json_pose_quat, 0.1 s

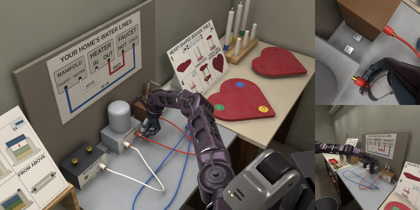R 212 -672 47, 62 39 -68, -53 -43 -73, 11, tips 12 26 104, 20 51 105, 4 49 105, -8 36 47, -18 35 42. Base. Camera 300 303 1056, -12 -75 -65, -99 15 0
{"arm": {"position": [0.212, -0.672, 0.047], "rotation": [0.343, -0.820, 0.408, -0.209], "gripper": 0.011, "thumb": [0.012, 0.026, 0.104], "index": [0.020, 0.051, 0.105], "middle": [0.004, 0.049, 0.105], "ring": [-0.008, 0.036, 0.047], "little": [-0.018, 0.035, 0.042]}, "base": [0.000, 0.000, 0.000]}

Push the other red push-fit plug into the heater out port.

{"arm": {"position": [0.213, -0.674, 0.047], "rotation": [0.342, -0.820, 0.408, -0.210], "gripper": 0.000, "thumb": [0.015, 0.041, 0.099], "index": [0.019, 0.042, 0.102], "middle": [0.005, 0.042, 0.102], "ring": [-0.009, 0.035, 0.047], "little": [-0.018, 0.035, 0.043]}}
